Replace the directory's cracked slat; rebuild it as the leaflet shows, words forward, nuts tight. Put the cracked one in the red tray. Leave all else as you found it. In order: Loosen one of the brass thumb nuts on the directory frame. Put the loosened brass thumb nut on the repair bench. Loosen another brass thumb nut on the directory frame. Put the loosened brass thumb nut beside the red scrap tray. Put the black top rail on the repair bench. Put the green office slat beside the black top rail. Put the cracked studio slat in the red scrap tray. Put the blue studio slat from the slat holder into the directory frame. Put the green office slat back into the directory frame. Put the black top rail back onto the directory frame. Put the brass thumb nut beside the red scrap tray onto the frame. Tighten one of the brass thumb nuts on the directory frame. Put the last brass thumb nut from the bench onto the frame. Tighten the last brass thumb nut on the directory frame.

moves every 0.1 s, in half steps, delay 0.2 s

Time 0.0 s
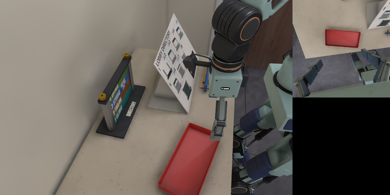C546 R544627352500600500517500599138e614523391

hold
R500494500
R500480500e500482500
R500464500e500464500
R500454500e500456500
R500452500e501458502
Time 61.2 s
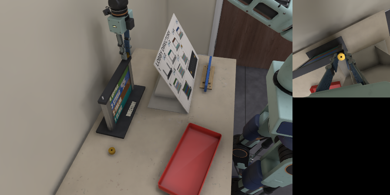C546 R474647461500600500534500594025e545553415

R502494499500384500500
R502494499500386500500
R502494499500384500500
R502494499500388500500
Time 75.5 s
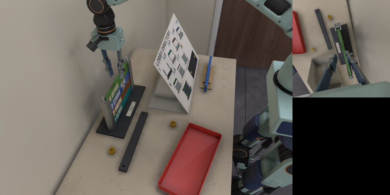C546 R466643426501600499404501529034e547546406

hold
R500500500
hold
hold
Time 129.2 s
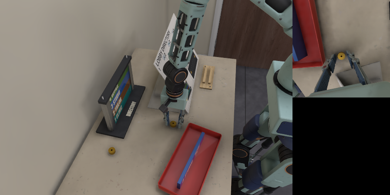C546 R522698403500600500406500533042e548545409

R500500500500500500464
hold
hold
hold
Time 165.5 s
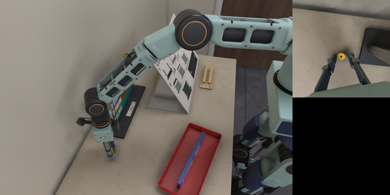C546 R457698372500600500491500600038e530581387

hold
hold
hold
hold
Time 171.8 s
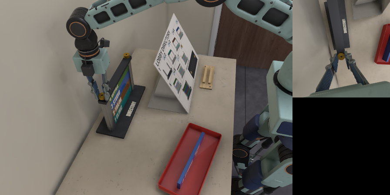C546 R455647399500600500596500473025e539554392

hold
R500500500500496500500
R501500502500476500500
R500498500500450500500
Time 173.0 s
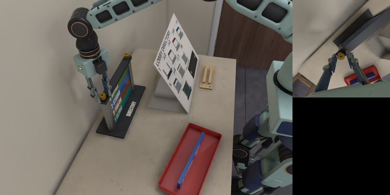C546 R455647399500600500561500579037e540554397

R498500501500386500500
R498500501500386500500
R500500500500386500500
R500498500500386500500
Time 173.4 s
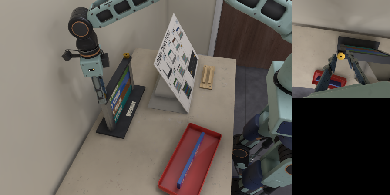C546 R455647399500600500478500598037e540555402

R500500500500386500500
R500500500501386502500
R500500500501386502500e500510525
R500498500500390500500
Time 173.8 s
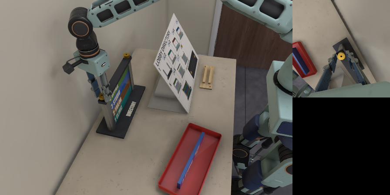C546 R455647399500600500411500546037e540557406

R500500500500412500500
R499500498500436500479
R500500500500466500500
hold
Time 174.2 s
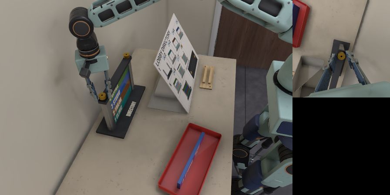C546 R455647399500600500403500474037e540559410

hold
hold
R500500500500500500500
R500500500500504500500
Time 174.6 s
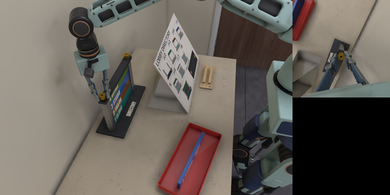C546 R455647399500600500406500465025e540559411

R500500500500524500500
R501500502500550500500
R501500502500580500500
R500500500500604500500
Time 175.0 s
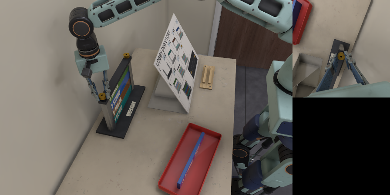C546 R455647399500600500403500477025e540559410

R500500500500612500500
R500500500499614498500
R500500500499616498500
R500500500500616500500
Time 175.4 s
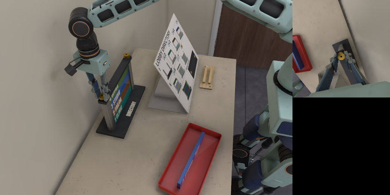C546 R455647399500600500414500551025e540557407

R503500501500614500500
R500500500499614498500e499498487
R500500500499614498500
R502500499500614500500
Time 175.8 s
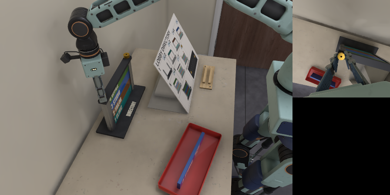C546 R455647399500600500485500599025e540555402

R502500499500612500500
R503500501500614500500
R503500501500616500500
R503500501500612500500
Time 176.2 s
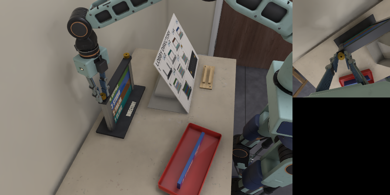C546 R455647399500600500566500575025e540554398

R503500501500614500500
R503500501500612500500
R503500501500592500500
R503500501500566500500
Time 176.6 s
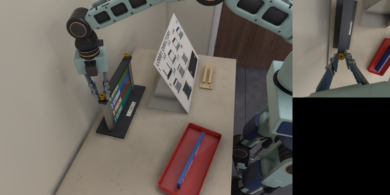C546 R455647399500600500600500499025e540554393

R503500501500536500500
hold
hold
R503500501500500500512
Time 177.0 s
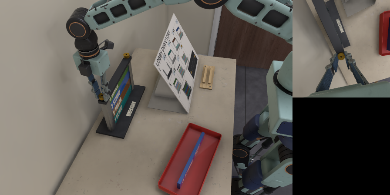C546 R455647399500600500591500458025e539554390

hold
R502500499500498500500
hold
R500500500500494500500
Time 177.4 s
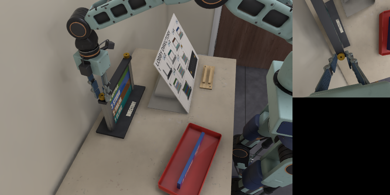C546 R455647399500600500591500458037e539553390

R500500500500476500500
R500500500500450500500
R500500500500420500500
R500500500500398500500e502502529
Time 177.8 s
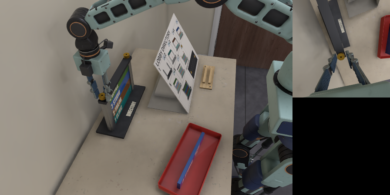C546 R455647399500600500596500471037e540553390

R500500500500388500500
R499500503500386500500
R500500500500384500500
R500500500500386500500
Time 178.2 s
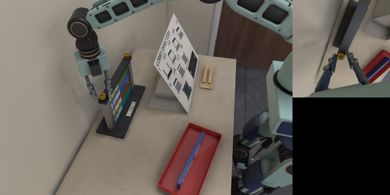C546 R455647399500600500589500546037e540554395

R500500500500386500500
R500500500500386500500
R500502500500384500500
R500502500500386500500
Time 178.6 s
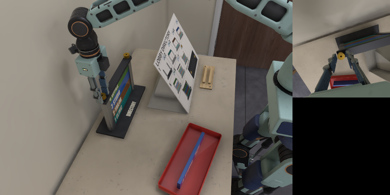C546 R455647399500600500522500598037e540554400

R500500500500388500500
R500498500500386500500
R500500500500384500500
R498502501501384502500
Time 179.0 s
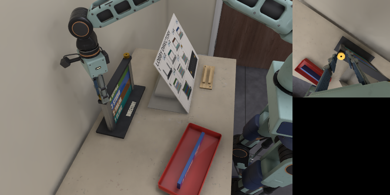C546 R455647399500600500440500580037e540556404

R500500500501386502500
R500498500500390500500e499512523
R500500500500410500500
R499502503500436500479
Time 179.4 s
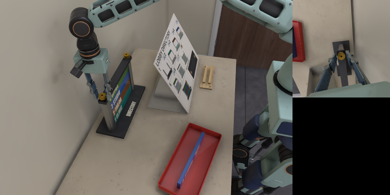C546 R455647399500600500400500505037e540558408

R499500498500466500500
hold
hold
hold
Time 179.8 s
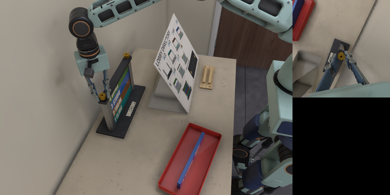C546 R455647399500600500407500465026e540560411

R500500500500500500500
R500500500500504500500
R502500499500524500500
R502500499500550500500
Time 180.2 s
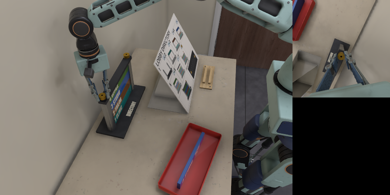C546 R455647399500600500406500465025e540560411

R502500499500580500500
R502500499500604500500
R502500499500612500500
R502500499500614500500
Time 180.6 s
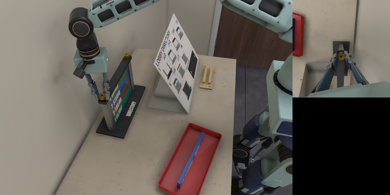C546 R455647399500600500401500511025e540558409

R502500499500614500500
R500500500499614498500
R500500500499614498500e499500487
R500500500500614500500
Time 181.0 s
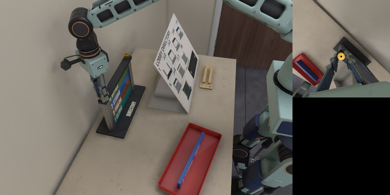C546 R455647399500600500444500583025e540556405

R502500499500616500500
R500500500500614500500
R500500500500616500500
R501500502498616501500
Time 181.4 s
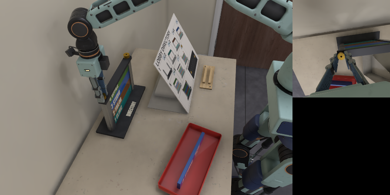C546 R455647399500600500527500596025e540555401

R503500501498614501500
R503500501500614500500
R503500501500614500500
R503500501500610500500
